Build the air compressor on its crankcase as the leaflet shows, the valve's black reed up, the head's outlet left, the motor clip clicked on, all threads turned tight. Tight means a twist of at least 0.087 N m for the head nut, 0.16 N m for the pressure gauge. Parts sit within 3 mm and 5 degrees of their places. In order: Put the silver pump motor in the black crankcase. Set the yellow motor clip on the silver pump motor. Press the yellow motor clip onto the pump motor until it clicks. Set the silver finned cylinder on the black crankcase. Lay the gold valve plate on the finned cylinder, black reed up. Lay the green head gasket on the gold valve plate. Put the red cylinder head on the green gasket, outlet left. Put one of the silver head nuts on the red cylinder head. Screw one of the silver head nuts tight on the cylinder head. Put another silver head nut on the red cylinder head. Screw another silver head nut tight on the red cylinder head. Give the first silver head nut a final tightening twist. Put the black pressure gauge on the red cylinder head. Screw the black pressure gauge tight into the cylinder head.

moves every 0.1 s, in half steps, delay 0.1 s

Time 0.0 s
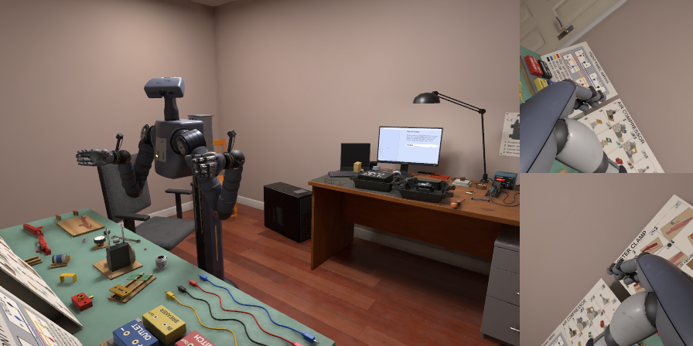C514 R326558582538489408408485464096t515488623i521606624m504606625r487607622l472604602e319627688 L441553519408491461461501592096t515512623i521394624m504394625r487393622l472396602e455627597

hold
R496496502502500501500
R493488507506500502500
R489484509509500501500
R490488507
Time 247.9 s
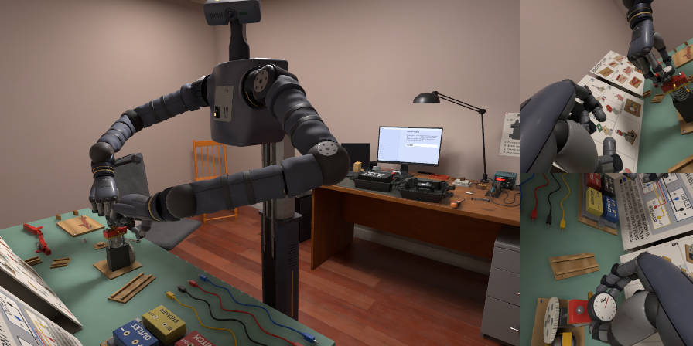C514 R385593484500600501531501405033t514520624i524567626m506568625r490540560l479540554e370524581 L417579434449582525574557465011t518472606i518434608m507457575r490460566l479461560e535537418

R502500501499582502500r500501498l500501498e548594529
R500500500499590502500e552594513
R500500500499600502500
R500500500499606502500t504513498r499501499l500501499
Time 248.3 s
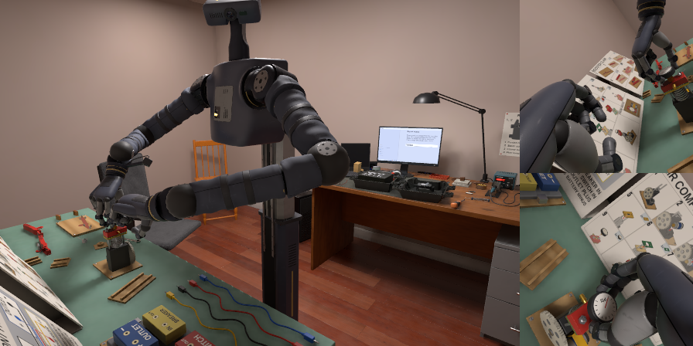C514 R384593484500600501470501405033t514520625i524568626m506568625r490541557l479541552e378540587 L417579434449582525574557465011t518472606i518434608m507457575r490460566l479461560e535537418

R500500500500608500500
R500498500500602500500t503510498i499494498m500495498r500501499
R500498500500568503500t501504500i499498500m500498500r501500500e530530448
R501498498500530503500t499499500i500501500m500501500l500499501
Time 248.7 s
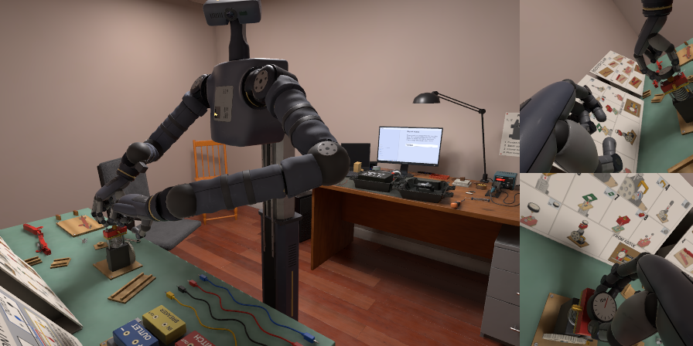C514 R384593484501600500417501444033t515520625i524567626m506568625r490541557l478542551e388553577 L417579434449582525574557464011t518472606i518434608m507457575r490460566l479461560e535537418

R501498498502512501500t500498500i500502500m500502500r500499501
R500500500502500501500t500497500i500503500m500504500
R500500500500458500500t500496500i500504500m500504500
R503500500500414500500t500496500i500509500m500507500r500500503l501499502
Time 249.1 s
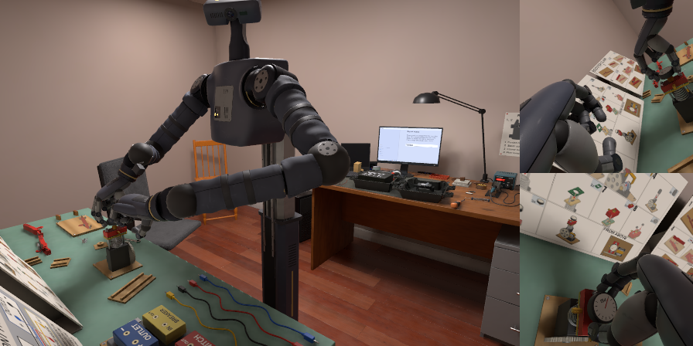C514 R384593483500600501412500453039t514517625i524570626m506572626r491541557l478541552e390555573 L417579434449582525574557465011t518472606i518434608m507457575r490460566l479461560e535537418

R502500501500392500500t501499500r500499504l501498503e450440567
R500498503498390499500i499504500l501499505
R500498503498398499500r500500505e450424533
R502498501498408499500t500501500l500500503
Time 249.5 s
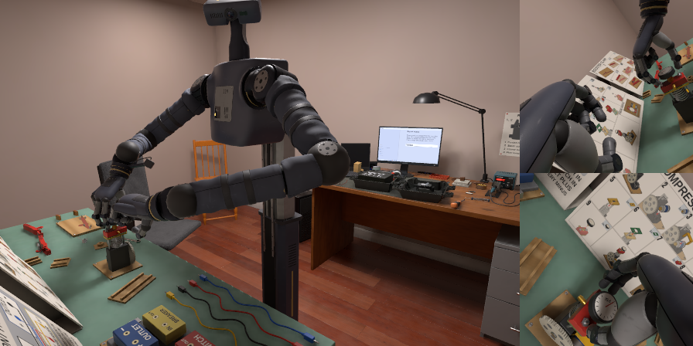C514 R385593484500600502461501408048t515515625i524578626m506578626r491540561l479539556e380544585 L417579434449582525574557465011t518472606i518434608m507457575r490460566l479461560e535537418

R500498500498414499500r499501503
R500498500498418499500l500500502
R499498502498420499500r500500501
R499500502500418497500r500500501
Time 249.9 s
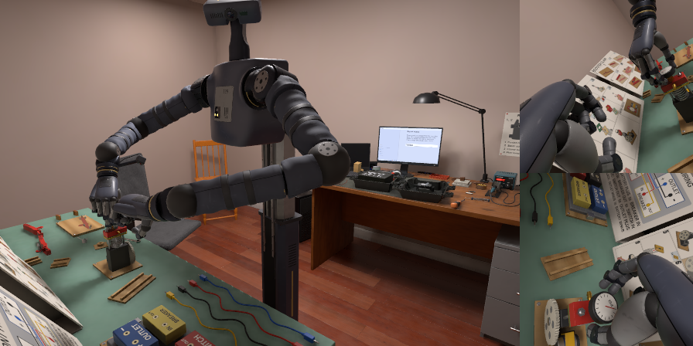C514 R385593484499600501531501405047t515516625i523578626m506578626r490540565l479539559e373532585 L417579434449582525574557465011t518472606i518434608m507457575r490460566l479461560e535537418

R499500502500412497500
R500498500498406499500
R502498501500398500500
R502500501500392500500t500506500i500494500m500494500
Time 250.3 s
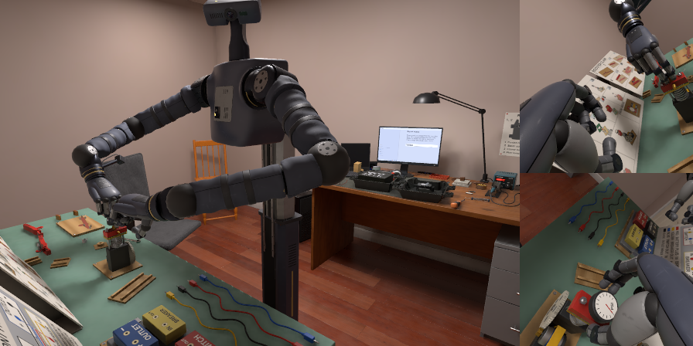C514 R385593484500600500583500445047t515516625i523578626m506578626r490540566l479539560e373531574 L417579434449582525574557464011t518472606i518434608m507457575r490460566l479461560e535537418

R500500500500388500500e517482390
R499498502502402501500t500506500i500493500m500494500
R499498502502446501500t500500499i500493500m500494500
Ri500493499m500494499
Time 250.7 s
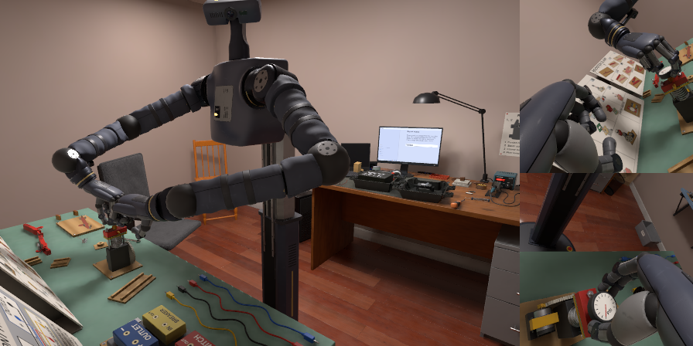C514 R385592484500600499599500515036t515520625i523571626m506571626r490540566l479539560e376528553 L417579434449582525574557465011t518472606i518434608m507457575r490460566l479461560e535537418

Ri500498499m500497499
Rt500507499i500497499l500500499
Rt501513499i500496499m500497499r500500497l500500498
Rt501516498i499493499m500495498l501500497
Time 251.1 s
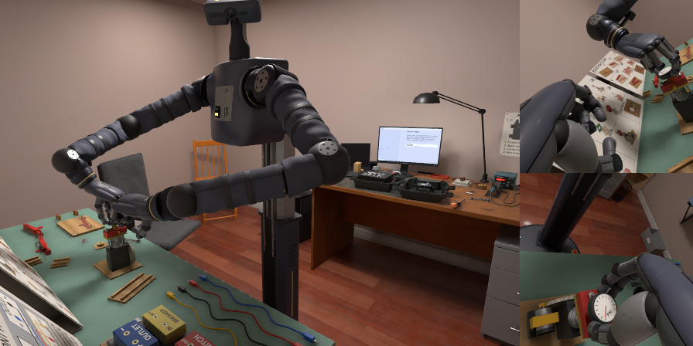C514 R385592484500600499599500516034t515519624i524568625m506569625r490540566l479539559e376528551 L417579434449582525574557465011t518472606i518434608m507457575r490460566l479461560e535537418

Rm500494498r500500497
R500500500500504500500i499492498m500493497r500500497l501501497
R500502500500520500500m500493498r500500497
R500502500500558500500r500500497l500500498
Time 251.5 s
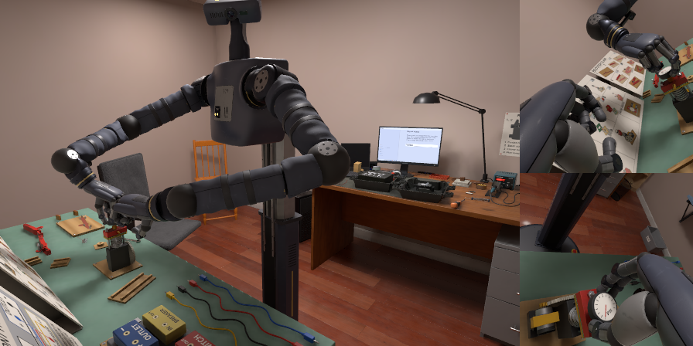C514 R385592484500600500599500514033t515521624i524568626m506569625r490540562l479540556e376528551 L417579434449582525574557465011t518472606i518434608m507457575r490460566l479461560e535537418

R501502498500592500500t502514497r500501497l500500498e480512587
R500502500500606500500
R500502500500606500500r500501497l500501498
R498502499498602499500
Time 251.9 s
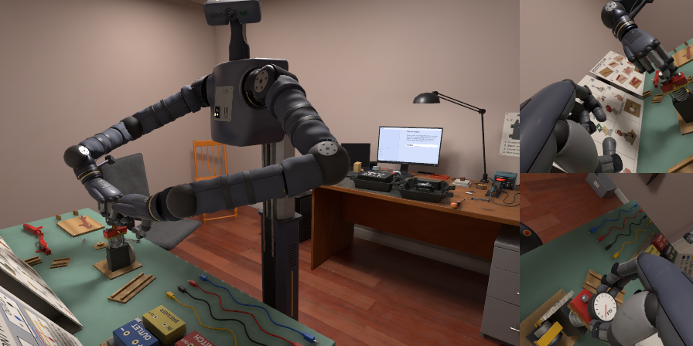C514 R385593484499600501587501450033t514521624i524568625m507569625r490541558l479540553e373530566 L417579434449582525574557465011t518472606i518434608m507457575r490460566l479461560e535537418

R498502499498596499500
R501500498498592499500t503514498r500501499l500501499e509516563
R501500498499590502500e530550551
R501500498499592502500e552584537
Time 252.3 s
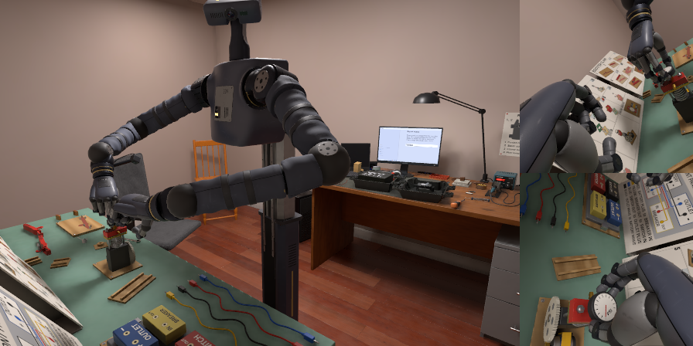C514 R385593484500600501534501406033t515521624i524568625m507569625r490542557l478541552e373532582 L417579434449582525574557465011t518472606i518434608m507457575r490460566l479461560e535537418

R498502499500596500500e572602519
R498502499500600500500e573594498
R498502499500604503500
R498502499500606503500
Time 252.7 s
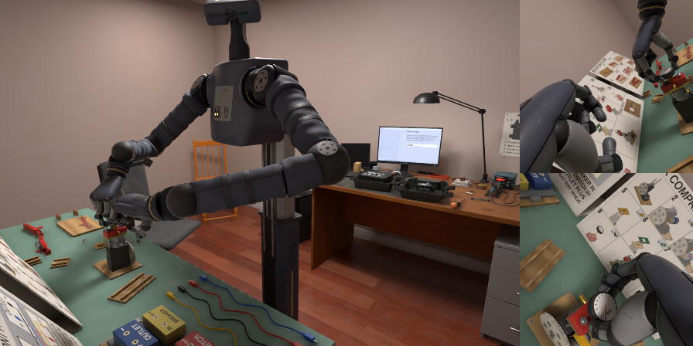C514 R384593484501600500464501407033t515521625i524568625m507569625r490542556l478542551e386550587 L417579434449582525574557464011t518472606i518434608m507457575r490460566l479461560e535537418

R497502500500608500500
R497500500502594501500t502509499i499496499m500496499
R500500500502556501500t500502500i500499500m500499500
R500500500502522501500t500499500i500501500m500501500
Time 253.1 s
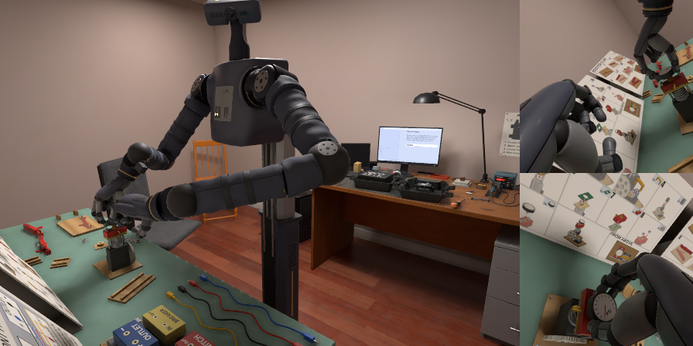C514 R384593483501600500412500452033t515520625i524568625m507569626r490542556l478542551e399563576 L417579434449582525574557465011t518472606i518434608m507457575r490460566l479461560e535537418

R500502500502508501500t500498500i500503500m500503500
R500502500502490501500t501497500i500504500m500504500
R502500501502444501500t501495500i500508500m500507500r500499501l500499501e463474542
R502500501500404500500i500507500m500506500r500499502l500498504
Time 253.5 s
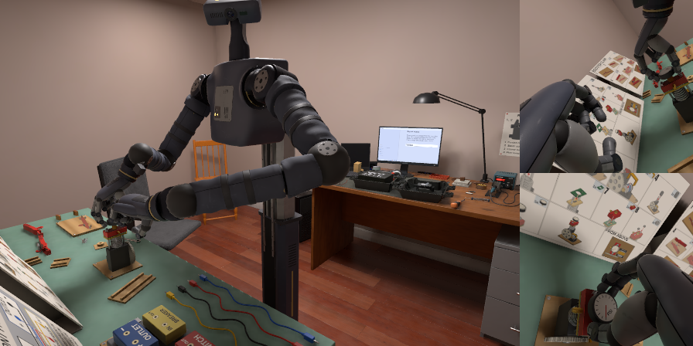C514 R384593483500600500414500449040t515517625i524572626m507573626r490542556l478542551e400564574 L417579434449582525574557465011t518472606i518434608m507457575r490460566l479461560e535537418

R500500503500390500500t500499500r500499506l500499503
R500498503498390499500l501498503
R502498501500396497500l501499504
R503498500498402499500t500501500r500500502
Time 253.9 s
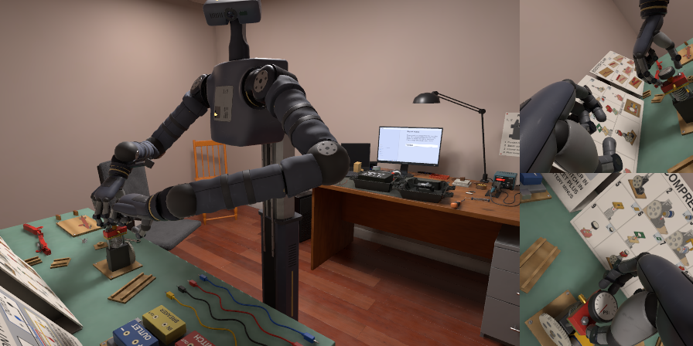C514 R385593484499600501466501406048t515514625i524577626m507578626r490541561l478540555e388552586 L417579434449582525574557464011t518472606i518434608m507457575r490460566l479461560e535537418

R501498498498404499500r500500502l500501503e455442488
R500500500498406499500r500500502l500500502
R498498503500404497500r500500502
R500500503500398497500
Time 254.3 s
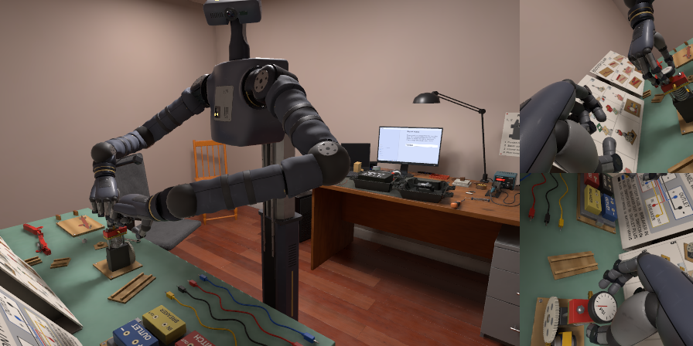C514 R385593484499600501544501410047t515515625i524578626m507578626r490541564l479539559e378541584 L417579434449582525574557465011t518472606i518434608m507457575r490460566l479461560e535537418

R500498500498392499500r500500501
R503498500501390498500
R502498501501388498500t500506500i499495500m500494500
R500498500500388500500
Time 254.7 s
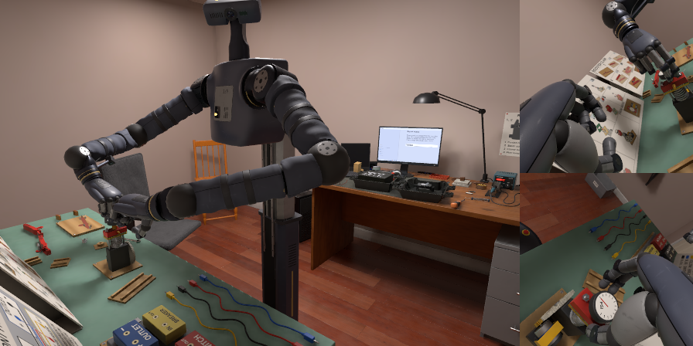C514 R385593484499600500595500468047t515515625i524577626m507578626r490541566l479539560e377537567 L417579434449582525574557464011t518472606i518434608m507457575r490460566l479461560e535537418

R500498500500414500500t500506500i500494500m500494500
R500498500503460500500t499502500i500495500m500494500
R500500503503494500500t499501500i500494500m500494500
R500500503502506501500t499501499i500497500m500499499
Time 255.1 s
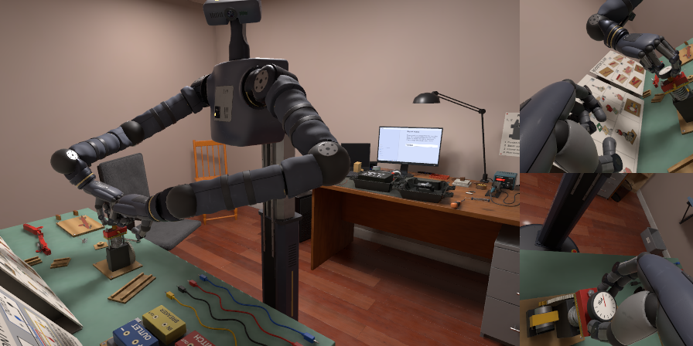C514 R385593484500600499599500516036t516520625i524571626m507571626r490541566l479539560e379533551 L417579434449582525574557465011t518472606i518434608m507457575r490460566l479461560e535537418

R500500503502530501500t500508498i500498499m500498498
R500500500500570500500t502514497i500497499m500496498r500500498l501501498e487514567
R500500500500598500500t503517497i499495499m499493498r500500497
R500500500500606500500l501500497
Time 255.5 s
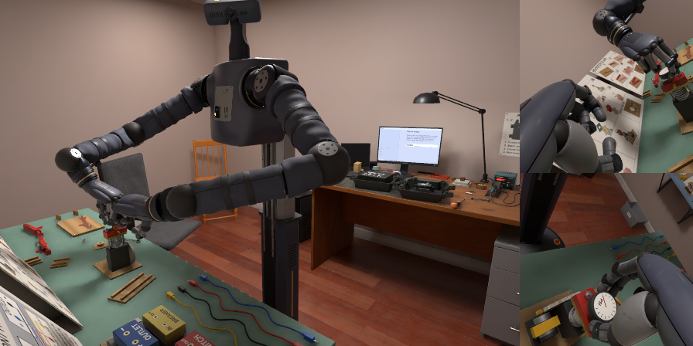C514 R385593484500600500598500481034t515521624i524569625m507570625r490541564l479539558e378535558 L417579433449582525574557465011t518472606i518434608m507457575r490460566l479461560e535537418

R502500501500606500500r500500497l500500498
R501500498499606502500t502514497i499494498l500500498
R501500498497604500500i499493498r500500497l500500498e512522580
R502500497497604500500e542556562
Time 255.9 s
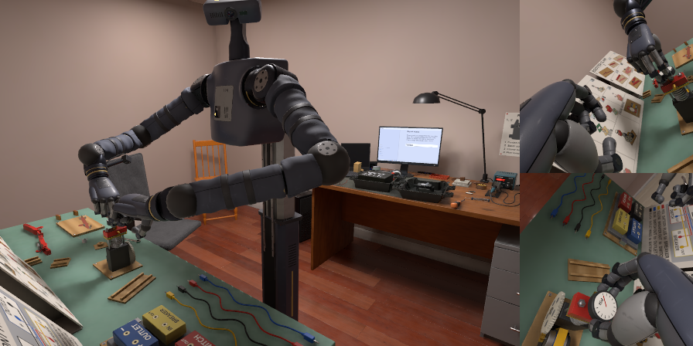C514 R385593484499600501557501418033t515522624i524569625m506570625r491541561l479540556e377539578 L417579434449582525574557465011t518472606i518434608m507457575r490460566l479461560e535537418

R501498498498606499500r499500497l500501498e565580539
R498498499500606500500
R500500497500606503500r500501498l500501498
R500500497500608503500
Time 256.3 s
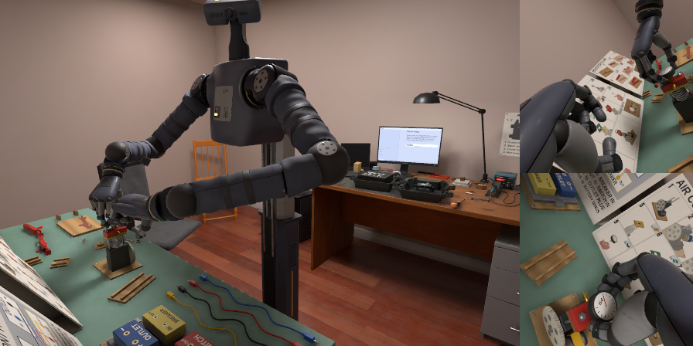C514 R384593484501600501483501401033t515521624i523569625m506570625r490541558l478541553e388552587 L417579434449582525574557464011t518472606i518434608m507457575r490460566l479461560e535537418

R498498499499608502500
R497498498499608502500r500501499l500501499
R498498499500594503500t501509499i500496500m500496499
R498498499502556501500t500502500i500499500m500499500r500499500l500499500
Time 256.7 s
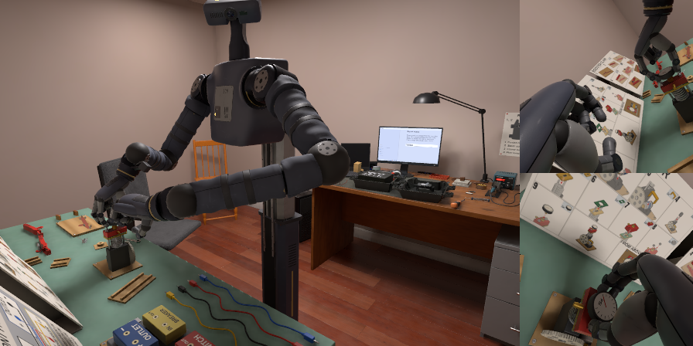C514 R384593484501600500419500442033t515521624i523569625m506569625r490542557l478541552e401564579 L417579434449582525574557464011t518472606i518434608m507457575r490460566l479461560e535537418

R498498499502522501500t500499500i500501500m500501500r500499501l500499501
R498498499502510501500t501498500i500503500m500503500
R500500500500490500500t501498500i500505500m500504500
R500500500500444500500t501496500i500507500m500507500r500500501l501500501
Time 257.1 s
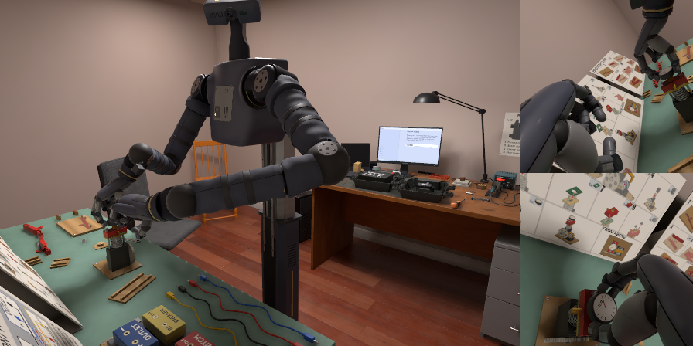C514 R384593483500600500410500457038t514518625i524571625m506571625r490541558l478541553e406567572 L417579434449582525574557464011t518472606i518434608m507457575r490460566l479461560e535537418

R502500501502406501500r500500503l501498503
R502500501500390500500t500498500r500499504
R500500503498388499500l501498503
R500498503498394499500t500501500i500501500r500500502l500500502
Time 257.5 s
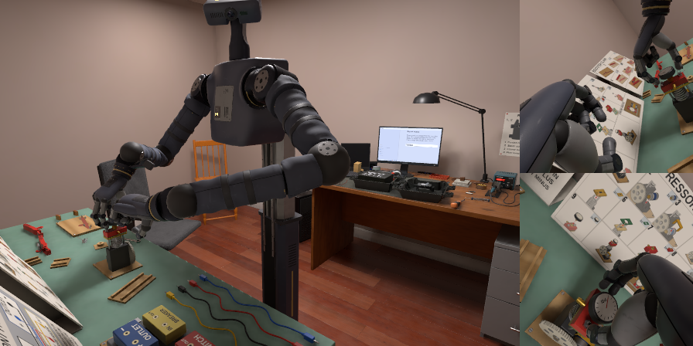C514 R385593483499600501457501410048t515515625i524577625m506578625r491540561l479539555e396561583 L417579434449582525574557465011t518472606i518434608m507457575r490460566l479461560e535537418

R502498501498398499500r500500502l500500502
R501498498500398497500
R500498500500398497500r500500502l500500502
R499500502498394499500r500500502
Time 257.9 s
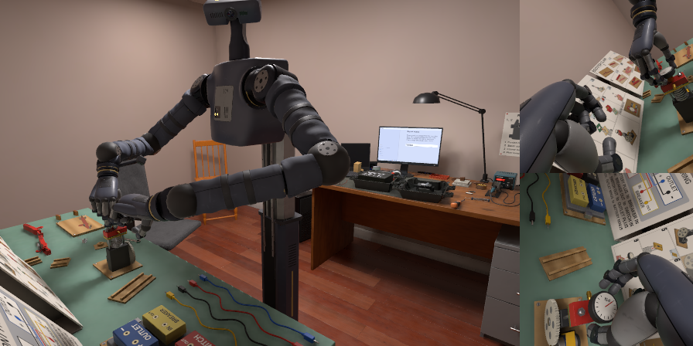C514 R385593484499600501531501405047t515516625i524578625m506578625r491540563l479538558e384548585 L417579434449582525574557465011t518472606i518434608m507457575r490460566l479461560e535537418

R500500503498390499500
R502498501500388497500m501500500r499500502
R503498500501388498500t500504500i500497500m501496500
R501498498501388498500t500506500i500495500m500495500
